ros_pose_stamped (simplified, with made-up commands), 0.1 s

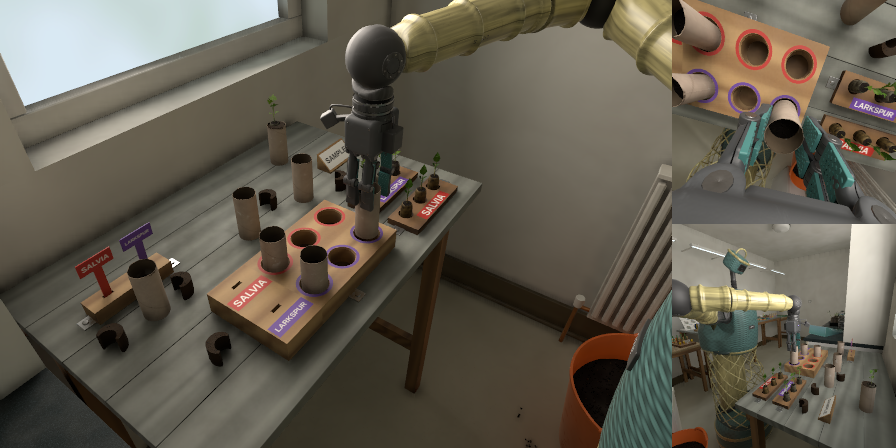R 635 -125 989, 0 0 -100, 6 -100 0, 42. Camera 258 434 1451, 49 -61 -62, -78 -62 0
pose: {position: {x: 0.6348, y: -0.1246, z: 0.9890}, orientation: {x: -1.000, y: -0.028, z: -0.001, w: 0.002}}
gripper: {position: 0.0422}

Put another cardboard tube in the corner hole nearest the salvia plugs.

pose: {position: {x: 0.6350, y: -0.1250, z: 0.9747}, orientation: {x: -1.000, y: -0.028, z: 0.000, w: 0.003}}
gripper: {position: 0.0403}
